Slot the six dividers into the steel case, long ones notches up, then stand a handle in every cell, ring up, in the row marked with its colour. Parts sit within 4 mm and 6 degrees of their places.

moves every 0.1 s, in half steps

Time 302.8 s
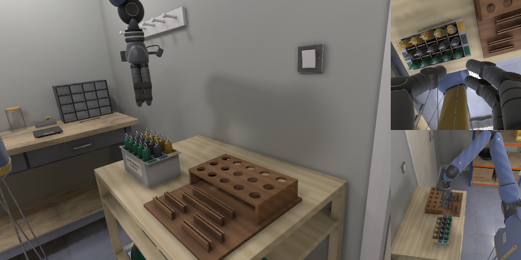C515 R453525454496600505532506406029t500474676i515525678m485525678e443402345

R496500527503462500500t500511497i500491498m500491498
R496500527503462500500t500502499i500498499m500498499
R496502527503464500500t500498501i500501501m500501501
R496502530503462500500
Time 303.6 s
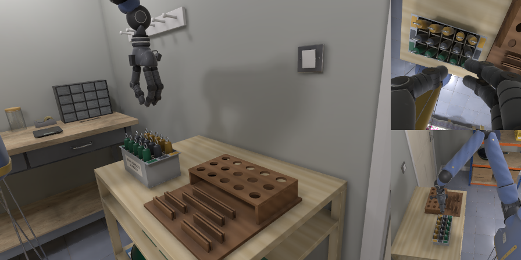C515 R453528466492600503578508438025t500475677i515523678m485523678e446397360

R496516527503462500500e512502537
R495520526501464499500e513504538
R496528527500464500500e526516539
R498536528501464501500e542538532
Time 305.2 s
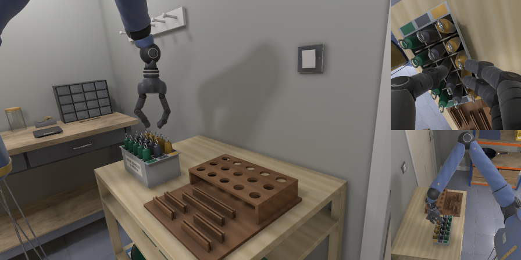C515 R453554484490599498598510517025t500475677i515523678m485523678e461409392

hold
hold
hold
R497498500
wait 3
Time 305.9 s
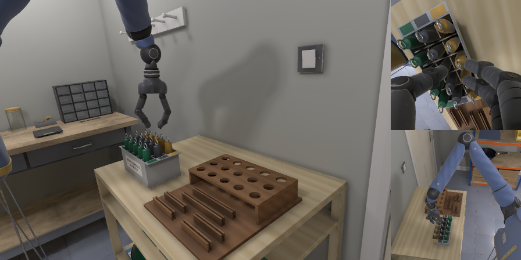C515 R453555484490599498598510516025t500475677i515523678m485523678e461409392

R496516499
R497532497500502500500
R500540497
R499538499
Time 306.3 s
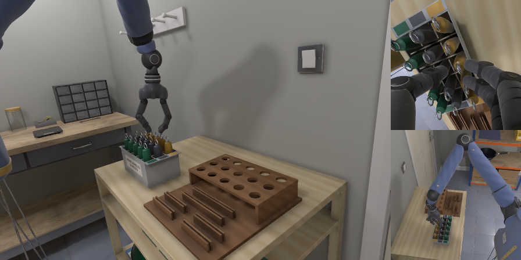C515 R453561484490599498598510516025t500475677i515523678m485523678e463412394

R496538499
R497534500
R497528500
R497520500
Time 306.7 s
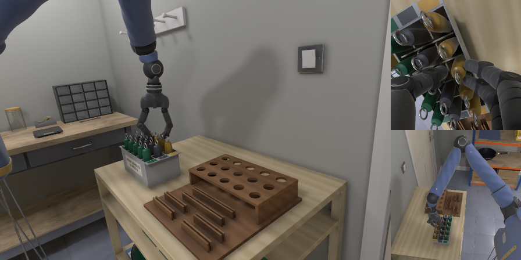C515 R453569484490599498598511516025t500475677i515523678m485523678e466416397

hold
R496500499
Rt500504500i500495500m500495500
R497498500t500505500
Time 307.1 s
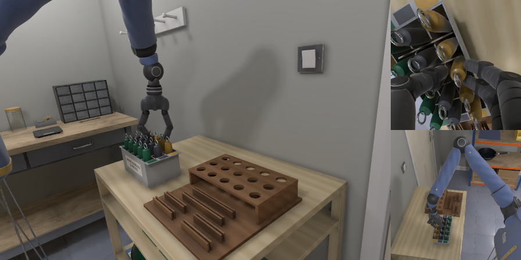C515 R453570484490599499598510516024t500476677i515523678m485523678e466417398

Rt500505500i500494500m500494500
Rt500505500i500494500m500494500
Rt500503499i500497499m500497499
Rt500509496i500493497m500493497
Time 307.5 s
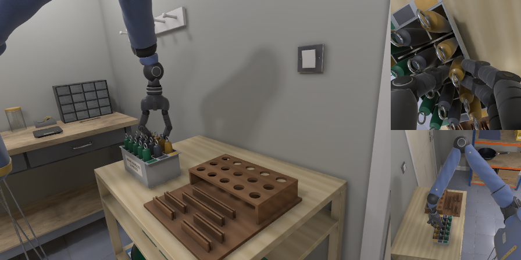C515 R453570484490599499598510516017t500479677i515518679m485518679e466417398

Rt500515493i500489495m500489495
Rt500516493i500488495m500488495
Rt500516493i500487495m500488495
hold
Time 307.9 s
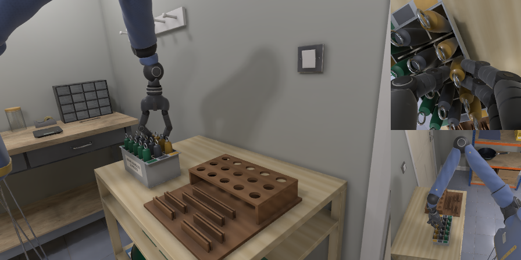C515 R453570484490599499598510516014t500481676i515517678m485517678e466417398

Rt500515494
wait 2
R497494500
R497490500e504506493
R496490499
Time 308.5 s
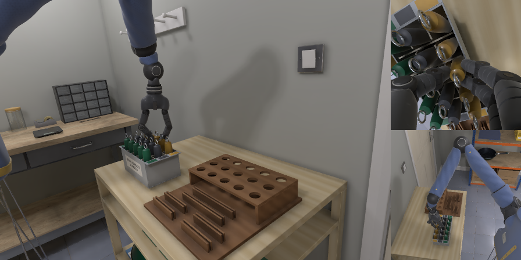C515 R453569484490599499598510516014t500481676i515517678m485517678e466417397

R494492494
hold
R496496496
hold
